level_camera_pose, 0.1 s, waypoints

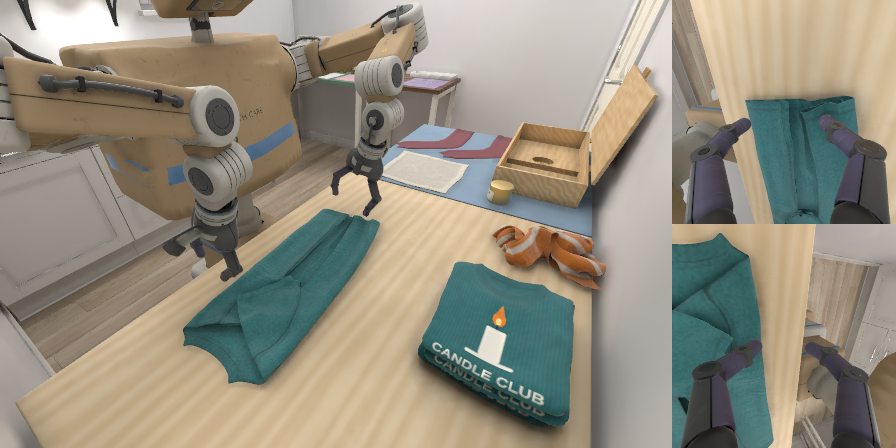R -238 390 438, -34 91 23, -75 -41 52, 50, tips 0 -34 146, 0 33 147. L 32 402 684, -26 95 18, 78 32 -54, 80, tips 0 50 146, 0 -48 147. Base. Camera 468, -1 57 82, 100 1 0
R440598359466591523425459552050t500500500i500500500 L508601421474595518578532446080t500500500i500500500 B500500500

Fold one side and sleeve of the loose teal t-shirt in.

R440598359466591523425459552051t500499500 L508601421480597514579525445094t500506500i500492499 B501500500
